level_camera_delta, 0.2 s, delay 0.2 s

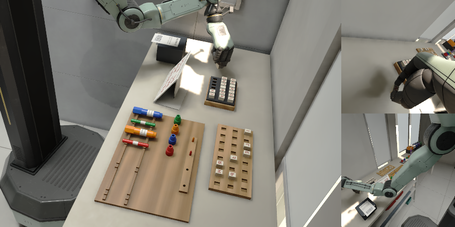R 289 752 1178, 0 100 0, 40 0 -92, 4, tips 19 40 148, 22 74 150, 8 52 77, -13 50 69. Base. Camera 805, 8 67 74, 99 -11 0

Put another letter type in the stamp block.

R490469458499474499496t501512496i501489496m500501498r499502498 B500500500
